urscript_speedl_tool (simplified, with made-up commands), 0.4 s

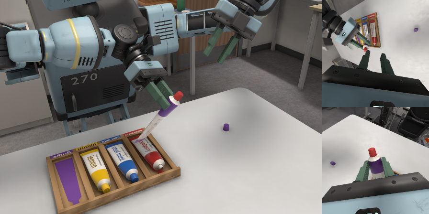R 3 379 650, 56 58 -59, -49 -34 -80, 36. L 122 286 719, -53 81 -24, 84 54 -3, 31. Base. Camera 553, -2 51 86, 100 5 0

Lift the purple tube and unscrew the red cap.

right: speedl(in_tool([0.076, -0.125, 0.007, -0.03, 0.50, -0.35]), a=5)
right: rq_move(186)
left: speedl(in_tool([0.000, 0.002, 0.082, 0.00, 0.00, 0.00]), a=5)
left: rq_move(183)
set_base([0.000, 0.000, 0.000])
